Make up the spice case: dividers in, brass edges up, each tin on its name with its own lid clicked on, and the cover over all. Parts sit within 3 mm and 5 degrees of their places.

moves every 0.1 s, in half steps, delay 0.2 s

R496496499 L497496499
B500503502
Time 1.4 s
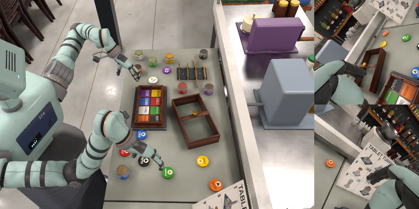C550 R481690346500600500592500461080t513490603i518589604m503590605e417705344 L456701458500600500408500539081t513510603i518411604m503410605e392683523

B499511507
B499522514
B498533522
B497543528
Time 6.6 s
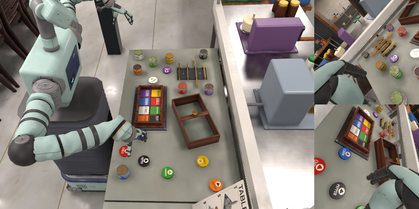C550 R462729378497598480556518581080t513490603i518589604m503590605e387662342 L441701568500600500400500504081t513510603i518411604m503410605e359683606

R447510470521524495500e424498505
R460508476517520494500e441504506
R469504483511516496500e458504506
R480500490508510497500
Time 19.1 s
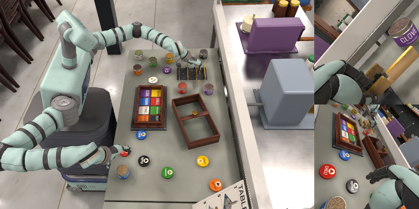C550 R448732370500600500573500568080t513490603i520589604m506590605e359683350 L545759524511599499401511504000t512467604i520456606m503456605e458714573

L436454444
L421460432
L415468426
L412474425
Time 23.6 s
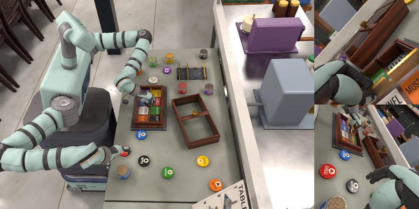C550 R448732370500600500573500568080t513490603i520589604m506590605e359684350 L476761463511599498401511496000t513468604i521457606m506456605e471702531

L499500503498500501500
hold
hold
L498496501t505474487i495514493m498512493
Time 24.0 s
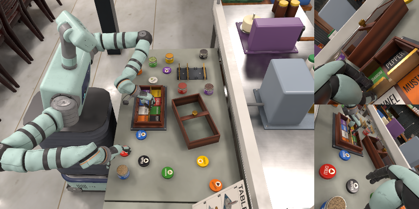C550 R447732370500600500573500568080t513490603i520589604m506590605e359684350 L476762463511599498401511495000t513468604i521457606m506456605e471703531

Lt502491497i498505498m499504498
Lt500501500i499499500m500499500
Lt500501500i499498500
Lt500501500i500498500m500498500
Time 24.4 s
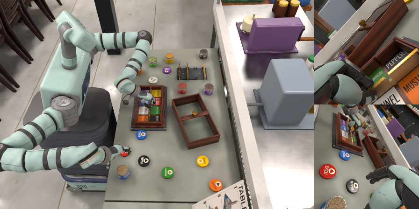C550 R448732370500600500573500568080t513490603i520589604m506590605e359684350 L476762463511599497401510495000t513469604i521457606m506455605e471703531

L497492503t500502500i500498500m500498500
L499472504t500505500i501493500m500494500
L503452508t500510500i500488500m500489500
L513450525i500488500m500490500e496480537
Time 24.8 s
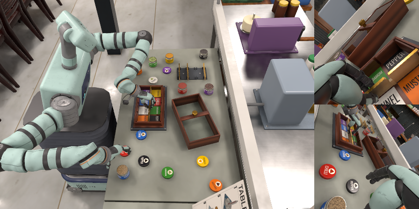C550 R448732370500600500573500568080t513490603i520589604m506590605e359684350 L476761463511599497401510496006t513471605i521454606m506452605e471701532

L529458547502502499500i499492500
L548466572502504499500
L561472591
L567480600502504499500m499499500
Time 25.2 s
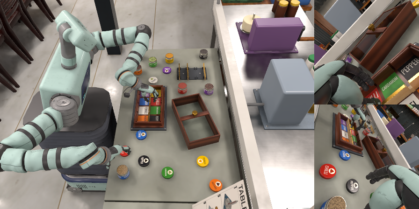C550 R447732370500600500573500568080t513490603i520589604m506590605e359683350 L481751470511599498401511497026t513480605i521442606m506442605e469698545

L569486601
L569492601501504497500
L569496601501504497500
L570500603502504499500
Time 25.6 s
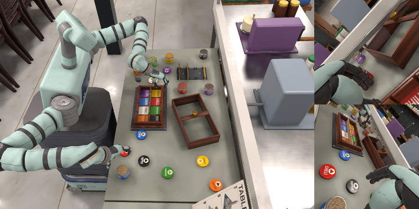C550 R448732370500600500573500568080t513490603i520589604m506590605e359683350 L496748491511599498401511500027t513481605i520441606m505441605e460702570

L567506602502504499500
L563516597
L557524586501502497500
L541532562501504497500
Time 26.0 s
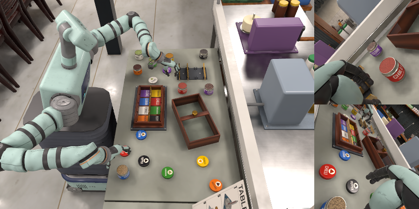C550 R447732370500600500573500568080t513490603i520589604m506590605e359683350 L512749514511599499401511503027t513481605i520441606m505441605e450704584

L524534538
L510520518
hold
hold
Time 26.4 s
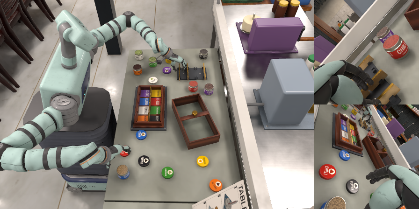C550 R448732370500600500573500568080t513490603i520589604m506590605e359683350 L520756526511599499401511505027t513481605i520441606m505441605e447707587

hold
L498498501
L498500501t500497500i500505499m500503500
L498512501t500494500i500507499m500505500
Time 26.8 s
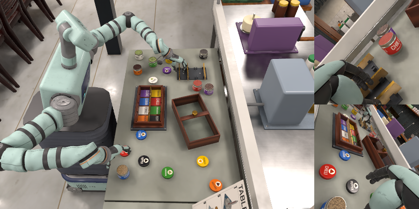C550 R447732370500600500573500568080t513490603i520589604m506590605e359683350 L520757526512599499401512505027t513481605i520441606m505441605e447707587

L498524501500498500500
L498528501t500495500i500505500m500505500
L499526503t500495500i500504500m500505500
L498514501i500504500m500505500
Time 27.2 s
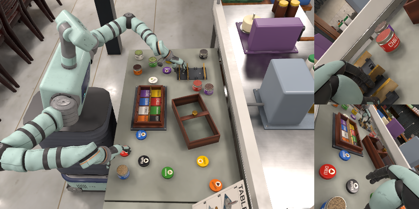C550 R448732370500600500573500568080t513490603i520589604m506590605e359683350 L520762526511599500401511504016t513475605i520448605m505446605e447710587

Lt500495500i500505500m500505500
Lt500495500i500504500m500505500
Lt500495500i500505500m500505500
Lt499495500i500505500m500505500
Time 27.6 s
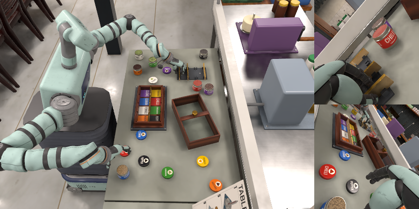C550 R447732370500600500573500568080t513490603i520589604m506590605e359683350 L520764526512599500401512504005t513470605i520453605m505452605e447711586

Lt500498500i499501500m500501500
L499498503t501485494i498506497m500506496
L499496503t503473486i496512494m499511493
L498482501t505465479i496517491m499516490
